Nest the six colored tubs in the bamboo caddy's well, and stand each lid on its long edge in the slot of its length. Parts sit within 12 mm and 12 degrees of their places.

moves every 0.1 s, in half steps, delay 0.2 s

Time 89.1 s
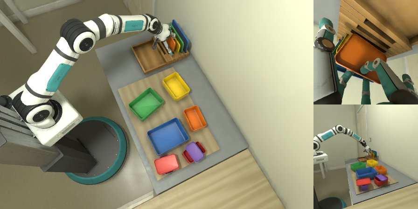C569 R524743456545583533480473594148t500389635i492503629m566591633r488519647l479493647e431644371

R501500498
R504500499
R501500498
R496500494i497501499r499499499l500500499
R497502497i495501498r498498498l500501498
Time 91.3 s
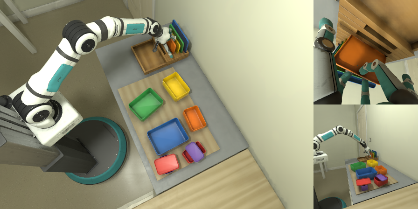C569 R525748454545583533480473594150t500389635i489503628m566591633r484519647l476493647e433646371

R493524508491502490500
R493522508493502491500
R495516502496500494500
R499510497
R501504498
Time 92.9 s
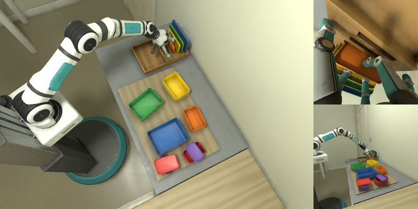C569 R523756456552581528478481596153t500390636i505498642m566591633r481523647l470491647e432651375

hold
Rt500501501
hold
hold
R499488497t500502500
R497476497
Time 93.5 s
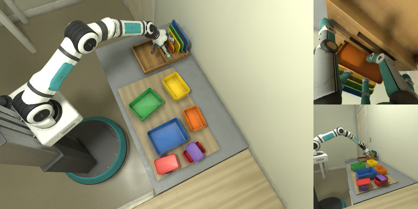C569 R523756456552581528478481596152t500390636i515495647m566591633r483523647l472492647e432651375

R494456494t500500499
R494436487502502501500t500498499
R494418462509510503500
R498414432518520508500
R498432402530536519500
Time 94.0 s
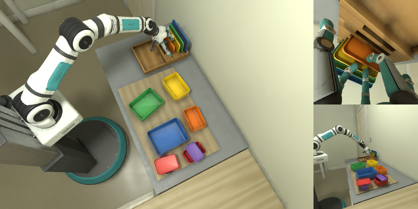C569 R522745455552581528479480596152t500390636i516495647m566591633r483523647l472492647e430645373

R497458387540548526500
R497478387545558528500
R499488394550562528500
R497496399550566526500
R497498399547568523500
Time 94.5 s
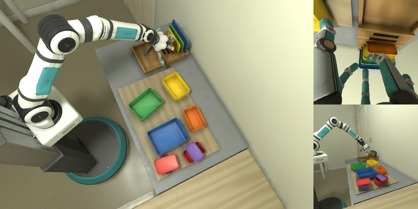C569 R521733429549580535524449583152t500389636i515495647m566591633r483523647l472492647e425626356

R497500410540562518500
R498500421533554514500
R497500429530550510500
R498500434527546507500
R498500440521542505500
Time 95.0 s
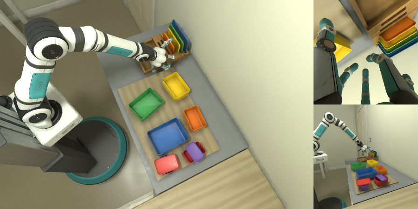C569 R521732406556575535568434532152t500389636i515495647m566591633r483523647l472492647e422617345

R497500442520540505500
R496500433521548505500
R495500416528562505500
R495500403532574505500
R496502397533580503500
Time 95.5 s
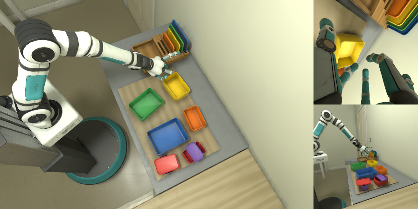C569 R521732389565572525576436486152t500389636i516495647m566591633r483523647l472492647e419614340

R496500397531580502500
R496500397530582500500
R497500399528582499500
R498500402526582498500
R498498402524584498500
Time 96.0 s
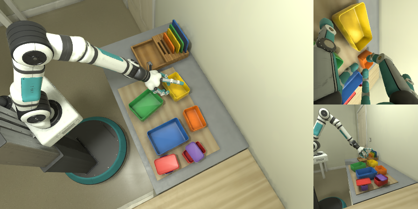C569 R520732361571570495542452423152t500389636i516495647m566591633r483523647l472492647e416611336

R497498404522584497500
R499500404522584497500
R501500401522584497500
R500504396522580497500
R499508392518572498500
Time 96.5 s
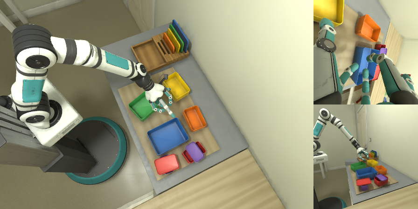C569 R520733335555574461472472408152t500389636i516495647m566591633r483523647l472492647e419612334

R501516399513560500500
R500522420508540503500
R499524447503522503500
R497520472499510504500
R498514489
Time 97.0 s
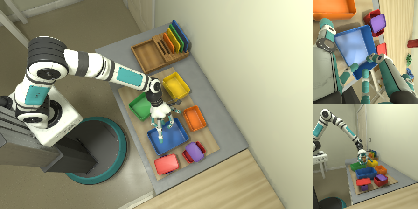C569 R519737310530580448429483432152t500389636i516495647m566591633r483523647l472492647e427617328

hold
hold
hold
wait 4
R497500501
hold
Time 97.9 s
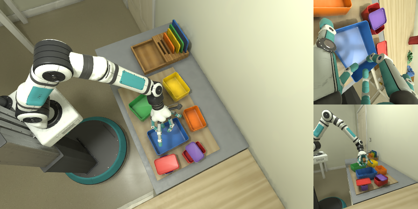C569 R519740307528580447427481434152t500389636i516495647m566591633r483523647l472492647e430619327

R498498499
hold
Rt500513508i507498500m497496504r495507500l508502500
Rt500518509m492489509r494510501l507502501
Rt500517508i509497502m491487510r491514504l515504493
Rt500514504i511496503m491487509r490514503l515505493
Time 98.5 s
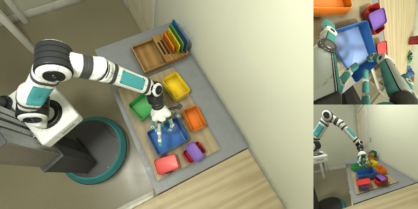C569 R519740307528580447427481434149t500396640i518494647m565590635r481525647l475492647e430619327

Rt500515502i512496502m492489506r490514502l515505492
Rt500515502i511496502m494492504r490514501l514504491
Ri511496501m496494502r491513500l513504490
Ri512496500m496495501r491512498l513504489
Rt500501500i511497500m497495501r493510498l512504489
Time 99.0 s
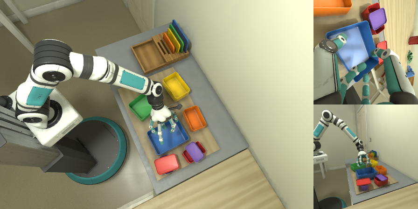C569 R519740307528580447427481434134t500421647i533489650m553573646r467546651l496499637e430619327

Ri512496500m497495501r493510497l511504488
Ri513496500m496495501r494509497l510503488
Ri512496499m496495500l509503488
Ri512496499m497496500l506502491
R498500499i511496498m497496499
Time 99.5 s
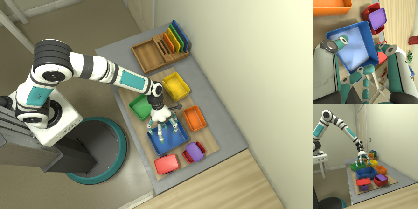C569 R519740307528580447427481434139t500424647i550484650m547565647r456561648l513504620e430619327

R500512500i512496498m497496500
R499524502500498500500i509497498m497496500
R499534502
R498538499i503499499
R496534501
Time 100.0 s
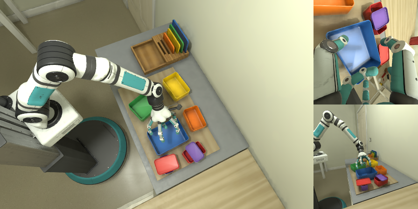C569 R520744308528580447428481434135t500424647i566478647m543559647r455563647l517506613e432620327

R494526506
R492516512
R490508516
R486502521
R483498526
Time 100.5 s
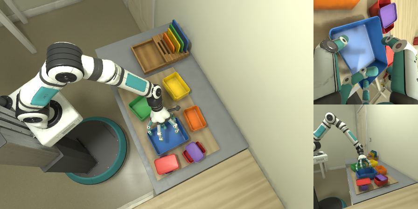C569 R519751310528580447428481433135t500424647i568478647m542558647r455563647l517506613e436624329

R481498530t500498499r499499500
R482498534t500497499r498499500
R483498532t500499500
R485498526t500501500
R488498517
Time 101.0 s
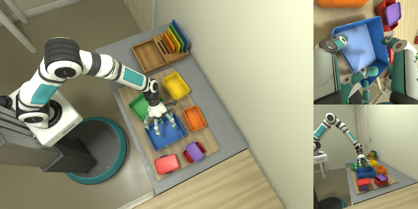C569 R514752317528580447428481433136t500422646i568478647m542558647r454563647l517506613e434623332

R492498512t500502500
Rr500501500
Rr501501501
hold
Rr501500500
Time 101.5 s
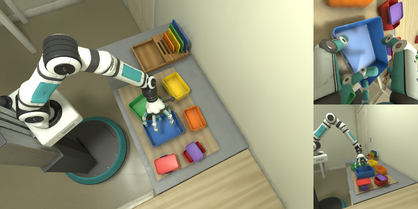C569 R512751321528580447428481433135t500424647i568478647m542558647r454563647l517506613e433622335

hold
R499494496
R501486490
R505468474503500499500
R507452454508500496500
R510446421516500491500
R510452391522502486500
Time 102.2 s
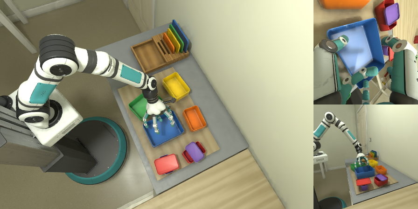C569 R514747318529580448428483433134t500424647i568478647m542558647r455563647l517506613e432621333

R514460374513506487500
R517468371499510491500
R519484371475516498500
R517500377456520504500
R514522405458518505500
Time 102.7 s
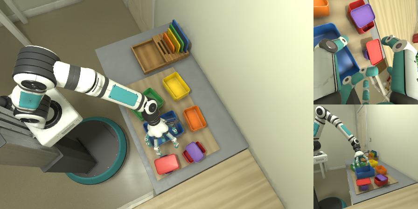C569 R518737288534581453423495436134t500424647i568478647m542558647r455563647l517506613e424614318

R511536438472512503500
R504532470485506501500
R499518491
R496506499
R496504501
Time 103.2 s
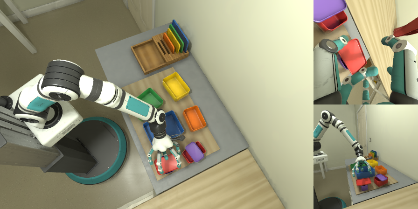C569 R521743268524568430417477449134t500424647i568478647m542558647r455563647l517506613e437624314

hold
hold
hold
R497512497
R497526497
